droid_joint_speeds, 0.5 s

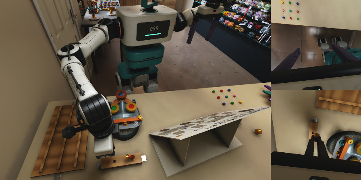R joints 87 43 -81 55 87 -93 115, 595 -381 102, 3 5 -100, -97 22 -1, 12. L joints 154 60 -109 127 -43 102 -114, 260 240 313, 0 0 -100, 0 -100 0, 128. Torso joints 382. Base. Camera 791 -383 610, -65 29 -70, 38 93 4

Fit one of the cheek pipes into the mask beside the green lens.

[0.16, 0.54, 0.04, 1.10, 0.17, -0.26, 0.59, 0.94, 0.00, 0.00, 0.00, -0.01, 0.00, 0.00, 0.00, 0.00, -0.002, 0.000, 0.000, 0.000]
